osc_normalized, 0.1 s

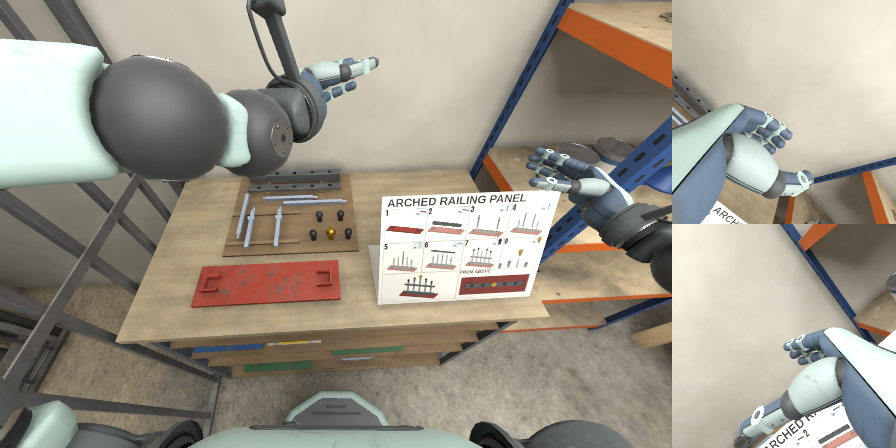R 447 -311 428, 53 85 1, 84 -52 -13, 81, tips 13 -10 103, 18 89 104, 3 90 105, -11 90 102. L 500 -27 551, 53 -84 9, -80 -46 39, 40, tips 12 -13 104, 18 -65 105, 4 -65 105, -10 -67 102. Base. Head 0 52. Camera 131 0 687, 62 0 -78, 0 -100 0

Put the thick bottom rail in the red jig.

[-0.005, -0.001, 0.001, 0.000, 0.000, 0.000, -1.00, 0.000, 0.000, 0.000, 0.000, 0.000, 0.000, 0.000, 0.000, 0.000, 0.000, 0.000, 0.000, -0.004, 0.001, 0.001, 0.000, 0.000, 0.000, 0.01, 0.000, 0.000, 0.000, 0.000, 0.000, 0.000, 0.000, 0.000, 0.000, 0.000, 0.000, 0.000, 0.097, -0.149, -0.089, 0.000, 0.000]
